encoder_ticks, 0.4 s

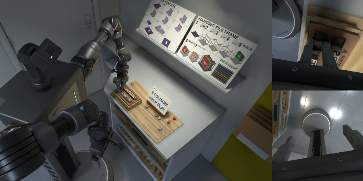R joints 143 16 -115 129 -50 34 -156, 371 -110 434, 0 0 -100, 0 -100 0, 110. L joints -1 103 -61 121 -30 -7 -107, 163 546 92, -7 -11 -99, 53 84 -13, 21. Torso joints 816. Camera 597 -426 1223, -20 65 -73, 94 33 3
3679,2226,735,3514,1481,2439,273,110,2034,3220,1351,3425,1707,1963,826,21,816

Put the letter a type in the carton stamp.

3679,2225,735,3514,1481,2439,273,110,2035,3203,1352,3476,1716,1830,849,17,816
